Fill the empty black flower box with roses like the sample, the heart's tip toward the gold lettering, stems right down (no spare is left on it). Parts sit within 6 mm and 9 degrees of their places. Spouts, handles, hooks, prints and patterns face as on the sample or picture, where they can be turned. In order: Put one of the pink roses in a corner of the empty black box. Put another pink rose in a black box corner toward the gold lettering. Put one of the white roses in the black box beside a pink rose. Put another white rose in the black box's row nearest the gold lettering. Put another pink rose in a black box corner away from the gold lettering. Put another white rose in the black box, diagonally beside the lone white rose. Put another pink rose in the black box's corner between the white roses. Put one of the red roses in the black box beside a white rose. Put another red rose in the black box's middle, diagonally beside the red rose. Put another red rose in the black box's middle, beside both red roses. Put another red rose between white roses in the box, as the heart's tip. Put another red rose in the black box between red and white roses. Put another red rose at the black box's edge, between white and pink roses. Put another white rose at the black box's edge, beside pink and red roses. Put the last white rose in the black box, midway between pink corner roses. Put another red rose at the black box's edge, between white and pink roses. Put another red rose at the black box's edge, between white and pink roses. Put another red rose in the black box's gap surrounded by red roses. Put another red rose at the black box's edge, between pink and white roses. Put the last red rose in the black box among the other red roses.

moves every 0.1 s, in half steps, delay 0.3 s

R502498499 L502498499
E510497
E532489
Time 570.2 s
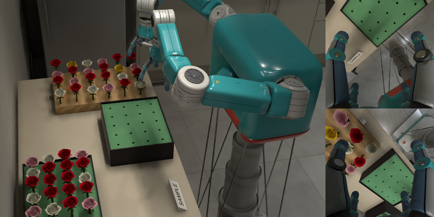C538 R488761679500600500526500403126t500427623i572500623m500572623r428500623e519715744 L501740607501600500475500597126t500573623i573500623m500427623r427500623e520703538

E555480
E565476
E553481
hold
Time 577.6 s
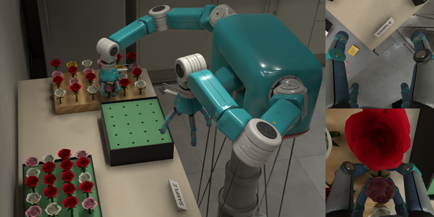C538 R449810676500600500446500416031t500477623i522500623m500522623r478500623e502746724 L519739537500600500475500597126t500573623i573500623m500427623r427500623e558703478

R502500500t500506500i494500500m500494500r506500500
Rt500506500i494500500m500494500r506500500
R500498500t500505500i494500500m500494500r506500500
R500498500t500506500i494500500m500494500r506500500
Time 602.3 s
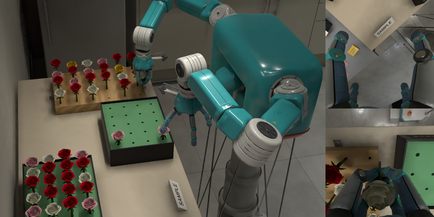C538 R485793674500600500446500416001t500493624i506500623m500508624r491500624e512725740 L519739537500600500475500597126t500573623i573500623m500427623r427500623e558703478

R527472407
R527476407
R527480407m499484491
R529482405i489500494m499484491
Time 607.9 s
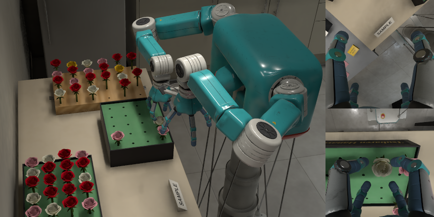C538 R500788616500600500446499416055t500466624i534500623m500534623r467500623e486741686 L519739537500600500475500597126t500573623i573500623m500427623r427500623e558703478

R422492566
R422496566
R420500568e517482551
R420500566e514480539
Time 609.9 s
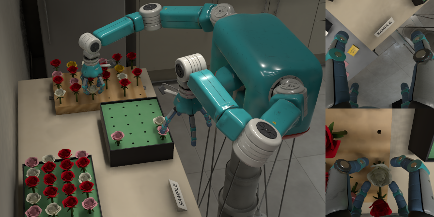C538 R432803672500600500446500416055t500466624i534500623m500534623r467500623e492738711 L519739537500600500475500597126t500573623i573500623m500427623r427500623e558703478

R502504500t500506500i495500500m500494500r505500500
R502512502
R502516502t500506500r505500500
R500516500t500506500i495500500m500494500r505500500
R502514500t500506500i495500500m500494500r505500500
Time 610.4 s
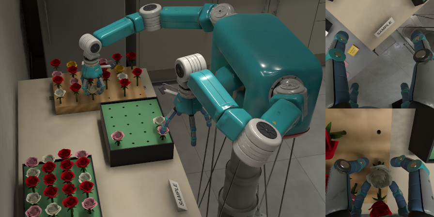C538 R432804672500600500446500416053t500467624i533500623m500533623r467500623e492738711 L519739537500600500475500597126t500573623i573500623m500427623r427500623e558703478

R502510500t500506500i495500500m500494500r505500500
R502508502t500506500i495500500m500494500r505500500
R502506502t500506500i495500500m500494500r505500500
R502504500t500506500i495500500m500494500r505500500
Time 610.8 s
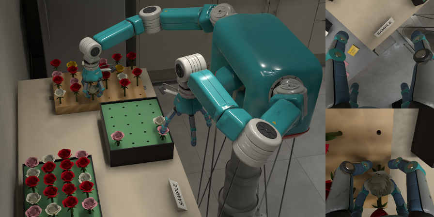C538 R432808672500600500446500416038t500475624i527500623m500526623r473500623e492740710 L519739537500600500475500597126t500573623i573500623m500427623r427500623e558703478

R500504500t500506500i495500500m500494500r505500500
R500504500t500506500i495500500m500494500r505500500
R502502500t500506500i495500500m500494500r505500500
R502500500t500506500i495500500m500494500r505500500
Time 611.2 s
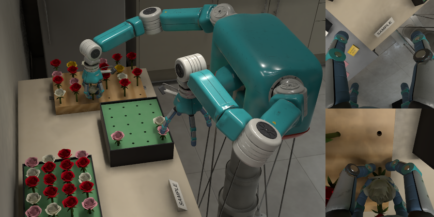C538 R432810672500600500446500416024t500482624i522500623m500520624r479500623e492741710 L519739537500600500475500597126t500573623i573500623m500427623r427500623e558703478

R502500500t500506500i495500500m500494500r506500500
Rt500506499i495500500m500493499r506500500
Rt500506499i495500500m500493499r506500500
Rt500501500i495500500m500498499r506500500
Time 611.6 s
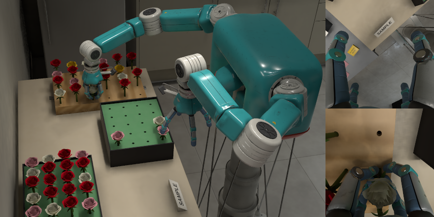C538 R432811672500600500446500416011t500489624i516500623m500513624r484500623e492742709 L519739537500600500475500597126t500573623i573500623m500427623r427500623e558703478

R502498500i494500500r506500500
Rt500500499i494500500r501500499
R502496500i494500500
R502482502t500504498i496500498m500495498r506500497e501488506
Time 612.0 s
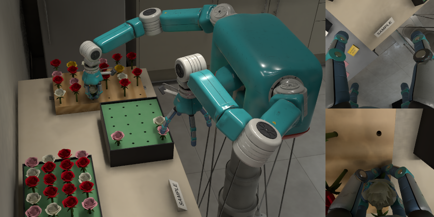C538 R432811672500600500446500416004t500493624i511500623m500510625r489500624e492742709 L519739537500600500475500597126t500573623i573500623m500427623r427500623e558703478

R504460500t500509496i491500494m500488494r514500494e499478510
R514434495t500511494i488500491m500484491r518500491e500464520
R527418489
R554422475
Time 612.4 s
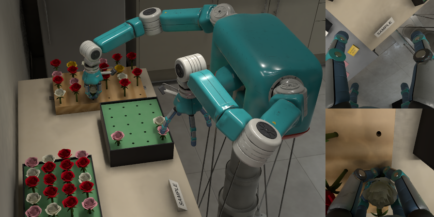C538 R432810672500600500446500416004t500492624i507500624m500510624r490500624e492741710 L519739537500600500475500597126t500573623i573500623m500427623r427500623e558703478

R577436465t500509495i489500493
R591450459i488500493m499484491
R594458457t500511494i486500491m499482489r518500489
R596464455t500512493i484500490m499480488r520500488
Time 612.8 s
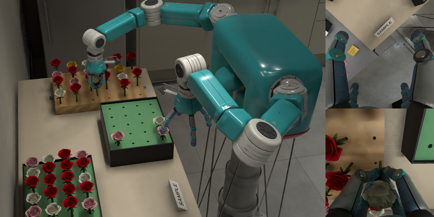C538 R438795669500600500446500416002t500494623i507500623m500510624r492500624e493733716 L519739537500600500475500597126t500573623i573500623m500427623r427500623e558703478

R598470455m499480487r521500487
R598474455t500512492m499480487
R600478454m499480487
R600484452t500511494i486500492m499483490r517500490
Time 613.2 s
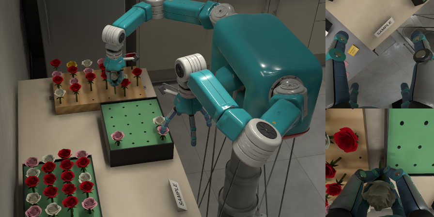C538 R459786659500600500445500416001t500495623i507500622m500509624r492500624e496730722 L519739537500600500475500597126t500573623i573500623m500427623r427500623e558703478

R598492455t500509495i488500493m499486492r515500491
R585506460m499485491
R567520468m499485491
R541528482m499485491
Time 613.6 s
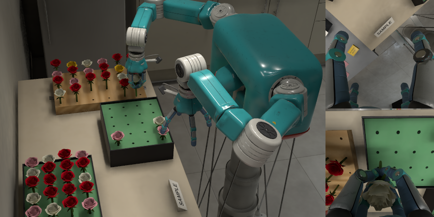C538 R480781649499600500446500416001t500494623i507500623m500509623r492500624e495730720 L519739537500600500475500597126t500573623i573500623m500427623r427500623e558703478

R516528495
R504516500m499485491r515501491
Ri488501493m499485491r515501491
Ri488501493m499485491r515501491
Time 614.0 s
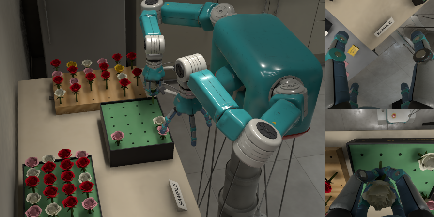C538 R495785642500600500446500416001t500494623i507500623m500509623r492500624e493734715 L519739537500600500475500597126t500573623i573500623m500427623r427500623e558703478

Ri488501493m499485491r515501491
R500498500i488501493m499485491r515501491
R500508500i488501493m499485491r515501491
R500518500i488501493m499485491r515501491
R500524500i488501493m499485491r515501491
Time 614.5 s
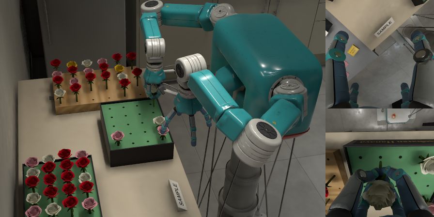C538 R495788642500600500446500416002t500494623i507500623m500509623r492500624e493736715 L519739537500600500475500597126t500573623i573500623m500427623r427500623e558703478

R500524498m498485492r515501491
R502522500i488501494m498485492r515501491
R502518502i488501494m498485492r515501491
R502516500i488501493m498485491r515501491
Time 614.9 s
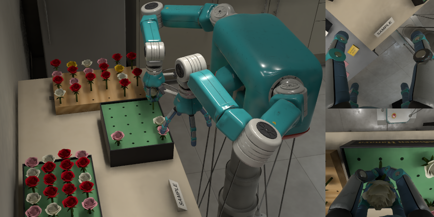C538 R495792642500600500446500416002t500494623i507500623m500509623r492500624e494738715 L519739537500600500475500597126t500573623i573500623m500427623r427500623e558703478

R502518500i488501493m498485491r515501491
R504526502t499510494i486501492m498483490r517501490
R506532501t499512493i485501491m498482489r518501489e504512498
R506534499t499513492i483501489m498480487r520501487
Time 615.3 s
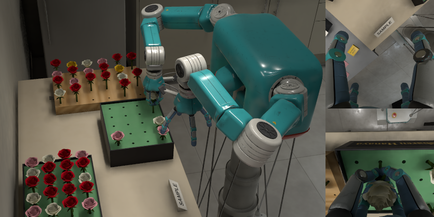C538 R495796642500600500446500416001t500494623i507500623m500509623r492500624e494740714 L519739537500600500475500597126t500573623i573500623m500427623r427500623e558703478

R504532500i483501489m498480487r520501487
R504530502i483501489m498480487r520501487
R502524502i483501489m498481487r520501487
R504516502i483501489m498481487r520501487
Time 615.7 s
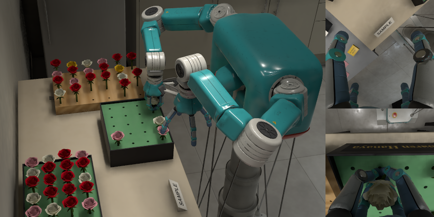C538 R496803642500600500446499416001t500494623i507500623m500509623r493500624e495743714 L519739537500600500475500597126t500573623i573500623m500427623r427500623e558703478

Ri483501490m498481488r519501488
Ri483501490m498481488r519501488
Ri483501489m498481488r519501488
Rt500509494i487501492m499485491r515501491
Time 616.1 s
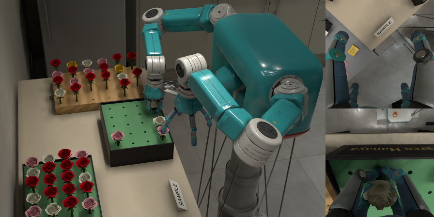C538 R496806642499600500446499416001t500494623i507500623m500509623r493500623e496745714 L519739537500600500475500597126t500573623i573500623m500427623r427500623e558703478

R504506500t500503499i495500498m500495498r505500498
R504504500t500499500i501500500m500501500r499500500
R504500502t500498500i502500500m500502500r498500500
R502496502t500497500i503500500m500503500r497500500
R502492502t500496500i504500500m500504500r496500500
R502488500t500488500i511500500m500512500r488500500
R502486500t500480500i519500500m500519500r481500500
R502486500t500478500i521500500m500520500r479500500
